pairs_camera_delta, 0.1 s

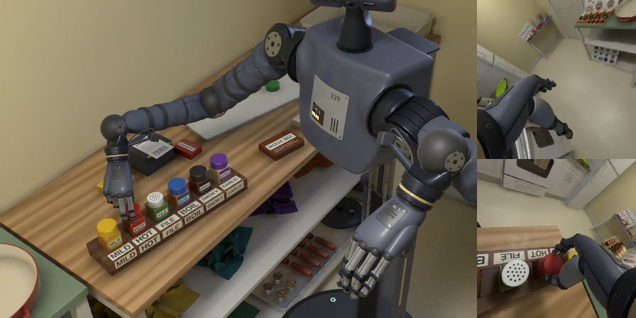R -290 135 1693, 7 79 61, 7 61 -79, 44, tips 16 16 124, 24 75 125, 6 74 125, -10 43 56, -22 42 51. L 218 175 1021, 6 79 61, 85 -36 38, 96, tips 15 12 123, 21 -106 124, 4 -106 125, -13 -107 122, -28 -104 102. Base. Camera 1238, -6 -79 -61

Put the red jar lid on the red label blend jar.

R: position x=+0 y=+1 z=+2 rotation rx=+1.4 ry=+17.6 rz=+13.5 grip=-14 thumb thumb_x=+2 thumb_y=+29 thumb_z=-7 index index_x=-1 index_y=-15 index_z=-3 middle middle_x=+0 middle_y=-14 middle_z=-4 ring ring_x=+0 ring_y=+0 ring_z=+0 little little_x=+1 little_y=+0 little_z=+0 | L: position x=+0 y=+0 z=+0 | base forward=+0 left=+0 turn_left=+0.0
